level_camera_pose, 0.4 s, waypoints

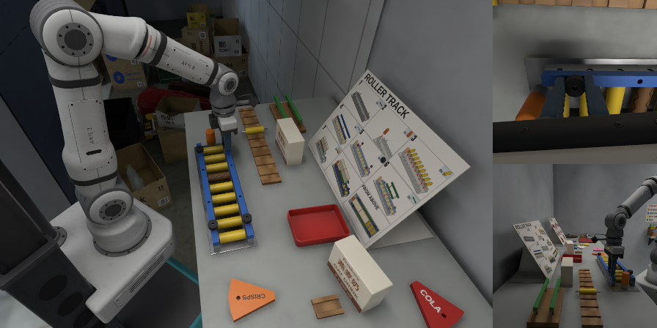R -69 619 741, 0 100 0, 31 0 -95, 23. Base. Camera 683, -1 69 72, 100 1 0
R483655435500600500531500405023 B500500500

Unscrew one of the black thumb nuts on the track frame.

R483655435500600501531501405038
